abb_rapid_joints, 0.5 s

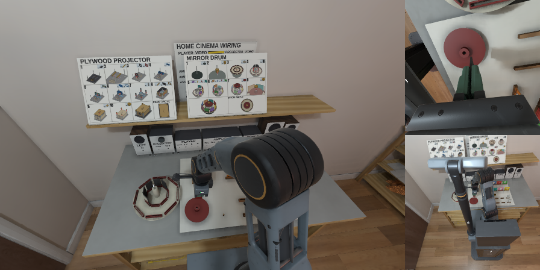R joints -21 14 129 8 35 -76, 382 137 126, 0 8 -100, 100 1 1, 3. Torso joints 481. Base. Head -6 39. Camera 25 158 740, 77 -8 -63, -10 -100 0
MoveAbsJ [-20.6,14.1,128.7,7.6,35.5,-76.0], vmax, fine, tool0;
g_MoveTo 3.0;
Set_torso [480.8];
Set_base [0.0,0.0,0.0];
Set_head [-5.7,39.1];

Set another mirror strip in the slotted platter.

MoveAbsJ [-38.9,21.3,114.7,8.5,39.1,-57.5], vmax, fine, tool0;
g_MoveTo 0.0;
